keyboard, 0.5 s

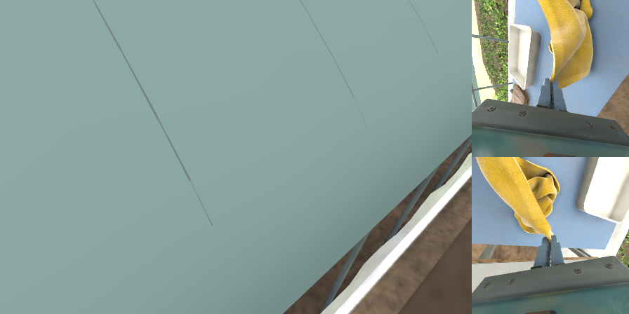R -623 883 678, 37 92 -16, 85 -40 -34, 4. L -558 883 903, 48 67 -57, -43 74 51, 3. Base. Camera 1065, 1 66 75, 100 -2 0

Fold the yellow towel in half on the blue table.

R> a6 r58 w19 k6 e7 l10 x4 L> d29 r58 w7 k3 l3 x3
